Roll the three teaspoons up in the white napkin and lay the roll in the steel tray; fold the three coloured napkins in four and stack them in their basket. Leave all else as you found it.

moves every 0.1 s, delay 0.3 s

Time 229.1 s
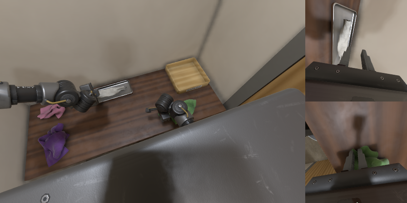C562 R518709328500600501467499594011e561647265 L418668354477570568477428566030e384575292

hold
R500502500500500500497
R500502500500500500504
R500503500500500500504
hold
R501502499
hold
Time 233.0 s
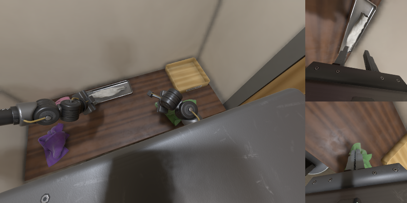C562 R511677339478591536525469592002e567647260 L421670344506572569454441566045e367582271

R488479509500516513500 L501501493500501492500
R487479509500515513500 L502501493501501492500
R486479508500515513500 L503501493501501492500
R488479509501515512500 L502501493500500492500
R487480509500515514500 L502501495500500492500
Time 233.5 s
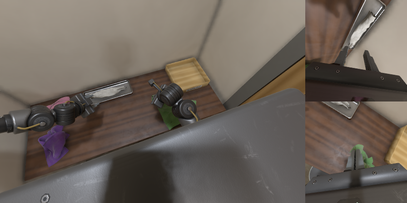C562 R504666344469584544555479581002e561647259 L422671340517571568446448567045e363584265

R487480509500515514500 L503501495500501492500
R485479507500515514500 L501501494500501492500
R488479507501515513500 L500501493500500492500
R487481505499514514500 L503501494501500492500
R492482506498514513500 L503501494501501492500
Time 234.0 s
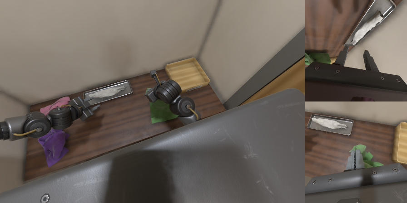C562 R498655348464576554578493562002e578644282 L423671337528567569440456567045e361586260

R489483501497514514500 L502500493500501492500
R492480504496513513500 L500500492500501493500
R492482503493512514500 L501501493500500493500e498501495
R493485500491511515500 L502501493500500493500
R495477508494512514500 L502499492500500493500
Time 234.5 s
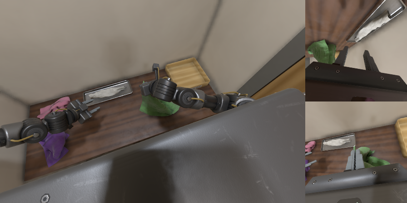C562 R492645352462568563591514540002e588626315 L424672333537562569435465568045e360587255

R493484503492511514500 L502501494501501493500
R493481507493511514500 L501501494501501493500
R492484504492511515500 L501501495500501493500
R493482505493512515500 L501500494500500493500
R493482504493512515500 L502500493500500493500
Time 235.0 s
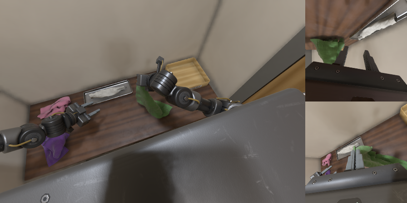C562 R488636353456566561589542518002e576638301 L424672330545557569432472568045e359589252

R493482503492511515500 L502501493500501494500
R493483503492510515500 L501500494500501494500
R493482503492511515500 L501501494500500493500
R493482503493511514500 L501501493500500493500
R494482503493511514500 L502500494501501493500
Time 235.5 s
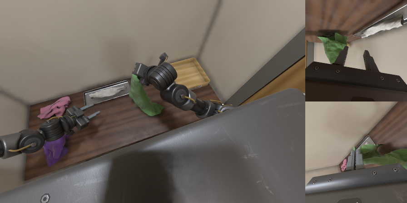C562 R484626355450562561574567492002e567639300 L425672327553551568430481569045e358591248

R494483502492511515500 L502500495501501493500
R495483503492511515500 L502500494500500493500
R494484501492511515500 L501500494500500493500
R494483502492511515500 L501500493500501493500
R495483502492511515500 L501500494500501493500
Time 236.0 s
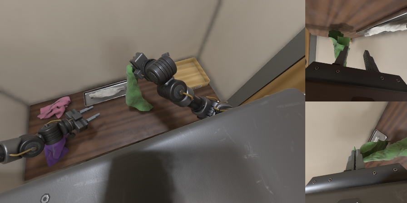C562 R481618356448558563553580471002e565636307 L426673324559544568429489569045e359594245

R495484501493510515500 L501500495500500494500
R497486501494509512500 L501500495500500495500
R498490500495506509500 L501500497501500496500
R498495500497503505500
L501500499500500499500
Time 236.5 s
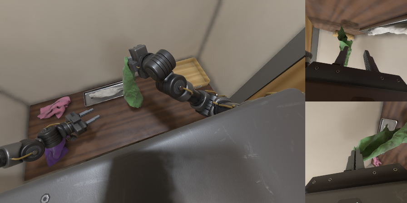C562 R478610358446552566524585453002e565631314 L427673321564537567428498570045e359596243

L500499500
R501500500
hold
hold
hold
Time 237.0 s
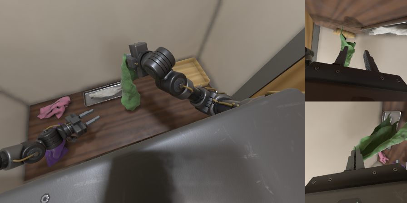C562 R478608358445551566517584449002e564631315 L427673320565535567428500570045e360597242

hold
hold
hold
L500500500
hold
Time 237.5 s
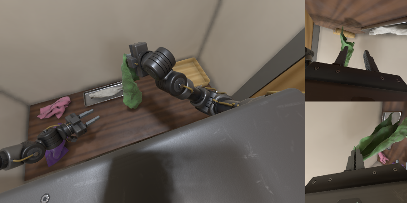C562 R478608358445551566517584449002e564631315 L427673320565535567428499570045e360597242

hold
hold
hold
hold
hold
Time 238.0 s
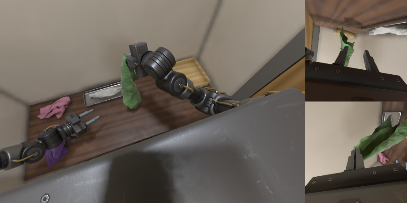C562 R478608358445551566517584449002e564631315 L427673320565535567428499570045e360597242

hold
hold
hold
hold
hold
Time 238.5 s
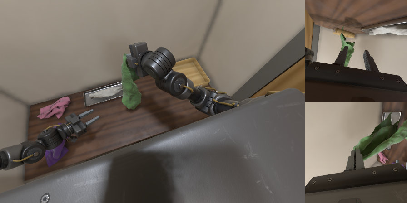C562 R478608358445551566517584449002e564631315 L427673320565535567428499570045e360597242

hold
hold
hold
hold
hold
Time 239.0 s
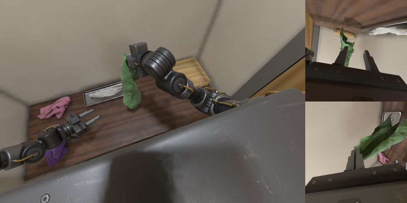C562 R478608358445551566517584449002e564631315 L427673320565535567428499570045e360597242

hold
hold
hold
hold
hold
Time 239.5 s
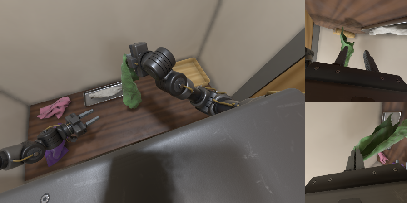C562 R478608358445551566517584449002e564631315 L427673320565535567428499570045e360597242

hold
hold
R500500499502498498500
R500500499504496495500
R499500499507493491500
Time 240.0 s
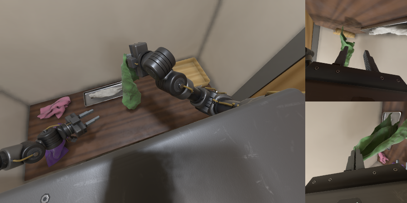C562 R478608358445551566517584449002e564631315 L427673320565535567428499570045e360597242

R499499499509490489500
R499500498510489488500
R499500498510489487500
R500500499510489487500
R499500499510489487500e493503495 L500500500
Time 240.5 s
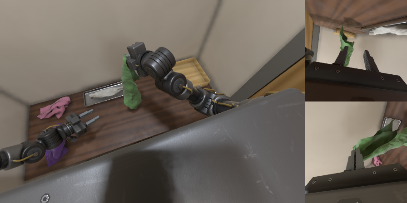C562 R477608357444552565536586463002e562633312 L427673320565535567428499570045e360597242

R499500498510489487500e496501498
R499499499511488487500e496500499
R499500498510488488500
R499500499510489488500
R500500499510489487500
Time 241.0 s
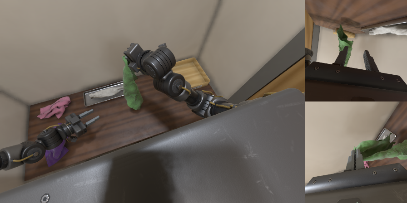C562 R477608356444553563560579488002e559634311 L426673320565535567428499570045e360597242

R499500499510489487500
R499500498510489487500
R499500499510489487500
R500499498510488488500
R500500498510489488500
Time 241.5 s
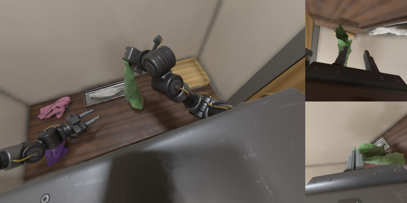C562 R476608356443555562576563514002e557634310 L426673320565535567428499570045e360597242

R499500498510489487500
R500500499510489487500
R500500499510488487500
R499500499509489488500
R499500499508491490500
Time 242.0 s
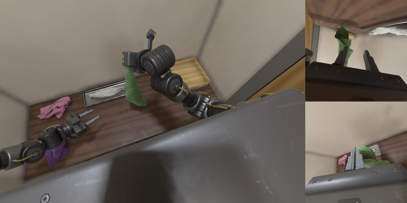C562 R476608355443557560582540540002e555634310 L426673320565535567428499570045e360597242

R500500499506494493500
R500500499504496496500
hold
hold
hold
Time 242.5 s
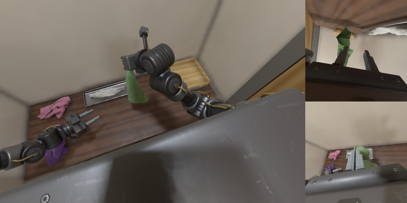C562 R476608354444558559580521555002e555633311 L426673320565535567428499570045e360597242

hold
hold
hold
hold
hold
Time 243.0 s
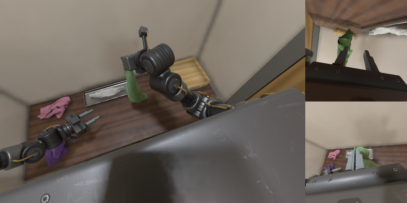C562 R476608354444558559580521556002e555634310 L426673320565535567428499570045e360597242

hold
hold
hold
hold
hold
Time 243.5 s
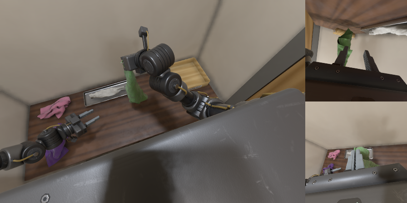C562 R476608354444558559580521556002e555634310 L426673320565535567428499570045e360597242

hold
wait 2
R501500500502498497500 L502499500
R501500500505495494500 L503499501
R500500500508492492500 L505498503500500499500
R500500500509490490500 L507498504
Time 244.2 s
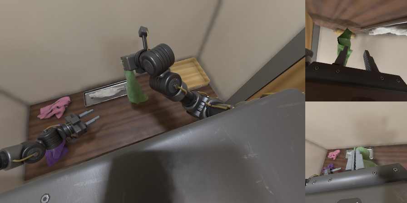C562 R476608354444558559580521556002e555633310 L426673320565535567428499570045e360597242

R500500500510489488500e500499502 L508498503
R500500500511488488500 L507498503501500500500
R500500500512488488500 L507498504e502500506
R500500499511488488500 L507498504501500499500e502500507
R501499500511488488500 L507497504
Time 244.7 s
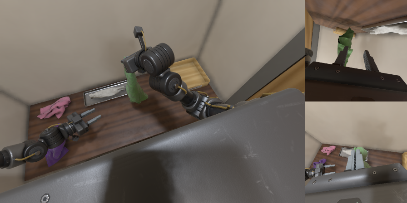C562 R476608354444559559570495571002e555633311 L430672322566534568428500570045e361598243

R501500500511488489500 L507498503
R500500500512488489500 L507497503
R500500500511489488500e503498504 L507497503
R500499500511489488500 L508497503501500499500
R501500500511488488500 L508498504
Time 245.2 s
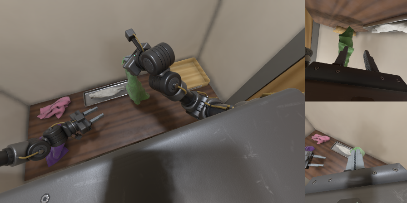C562 R476608354444558558552470580002e554634310 L433671323566533568428500570045e362598246

R500500500511488489500 L507498504
R500500500511489488500 L507497504
R500500500512489488500 L507497503
R501500500511488488500 L507498503501500499500
R500500499511488489500 L507498503
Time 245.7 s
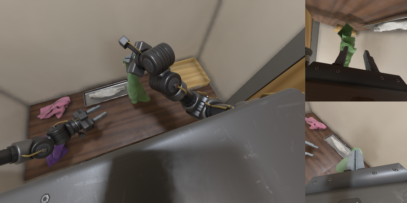C562 R476608354444558558526446580002e554633311 L437670325566531568428500570045e363600248

R500500499511488488500 L507498503
R500500500511489488500 L507498503
R500499500511489489500 L507498503
R500500500509491491500e501499503 L506498503500500499500
R500500500506493493500 L504498503
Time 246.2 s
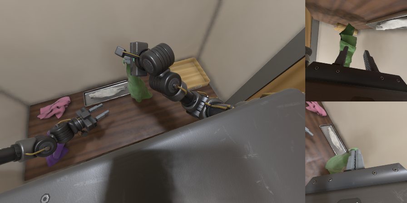C562 R476608354444559558497428570002e554633311 L440668327566530568428500570045e364601249

R500500500504496496500
R500499500
hold
hold
L501500500
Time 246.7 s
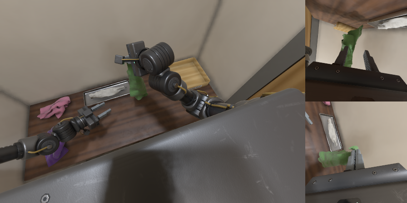C562 R476608354444559559480422559002e555633311 L442668328567530568428501570045e365601250

hold
hold
hold
hold
hold
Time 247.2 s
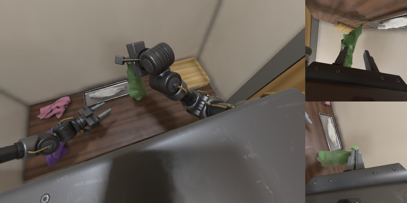C562 R476608354444559559480422559002e555633311 L442668328567530568428501570045e365601250

hold
hold
hold
hold
hold
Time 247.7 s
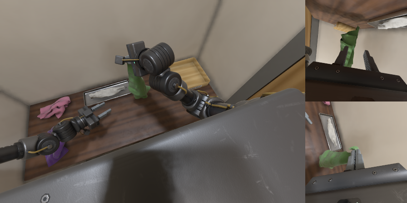C562 R476608354444559559480422559002e555633311 L442668328567530568428501570045e365601250

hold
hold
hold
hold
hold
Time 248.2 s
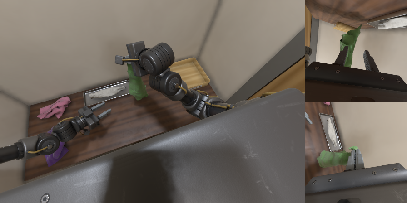C562 R476608354444559559480422559002e555633311 L442668328567530568428501570045e365601250

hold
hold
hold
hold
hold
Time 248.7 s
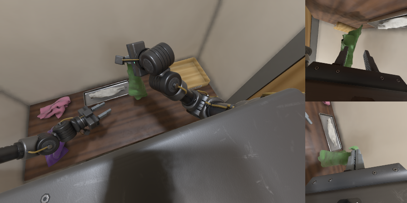C562 R476608354444559559480422559002e555633311 L442668328567530568428501570045e365601250

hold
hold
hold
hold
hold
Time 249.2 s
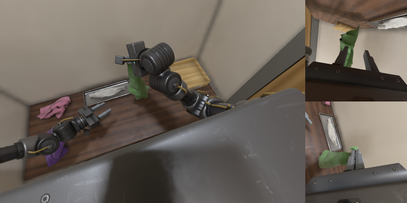C562 R476608354444559559480422559002e555633311 L442668328567530568428501570045e365601250

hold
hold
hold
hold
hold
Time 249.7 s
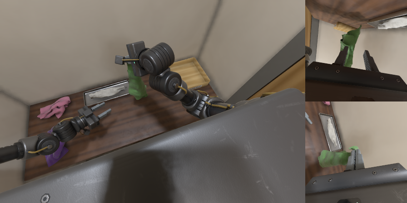C562 R476608354444559559480422559002e555633311 L442668328567530568428501570045e365601250

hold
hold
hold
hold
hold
